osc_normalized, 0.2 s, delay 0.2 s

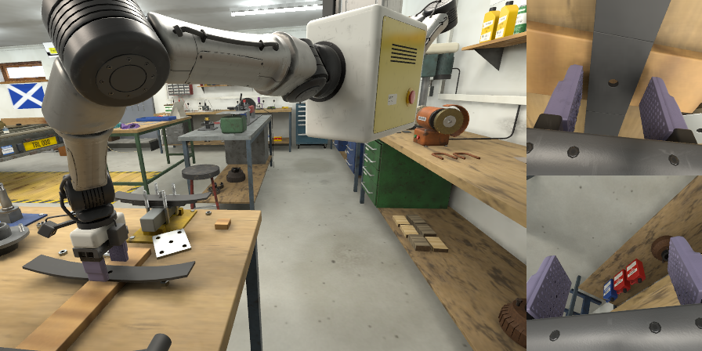R 275 -415 336, 0 0 -100, 0 -100 0, 94. L 239 623 41, 0 0 -100, 63 -77 0, 56. Base. Camera -347 710 383, 70 -65 -30, -69 -72 -4

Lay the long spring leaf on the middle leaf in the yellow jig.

[0.000, 0.000, 0.000, 0.000, 0.000, 0.000, -1.00, 0.001, -0.001, 0.001, 0.000, 0.000, 0.000, 0.66, 0.000, 0.000, 0.000]
